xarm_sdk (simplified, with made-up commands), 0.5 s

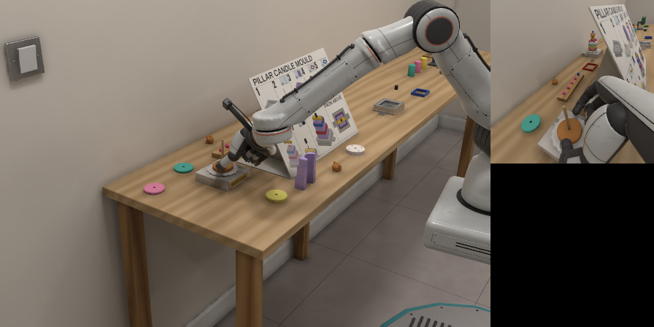R 731 214 60, 65 7 -76, 11 -99 1, 36, tips 21 28 164, 22 105 166, 9 64 89, -14 61 79, -31 59 72. Base. Camera -20 1462 744, 44 -79 -43, -88 -48 0
arm.set_servo_cartesian([730.6, 214.4, 59.9, 179.5, -40.6, 6.9])
arm.set_gripper_position(223)
arm.move_thumb(21.1, 27.7, 164.3)
arm.move_index(21.8, 105.4, 165.7)
arm.move_middle(8.7, 64.1, 88.6)
arm.move_ring(-14.0, 61.0, 79.4)
arm.move_little(-31.1, 58.9, 72.4)
base.move(0.0, 0.0, 0.0)

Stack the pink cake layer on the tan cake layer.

arm.set_servo_cartesian([707.8, 216.7, 132.9, 179.4, -39.3, 14.1])
arm.set_gripper_position(231)
arm.move_thumb(21.6, 26.4, 165.6)
arm.move_index(20.9, 106.8, 167.3)
arm.move_middle(8.7, 61.6, 104.2)
arm.move_ring(-13.9, 58.3, 89.8)
arm.move_little(-30.8, 57.0, 81.8)
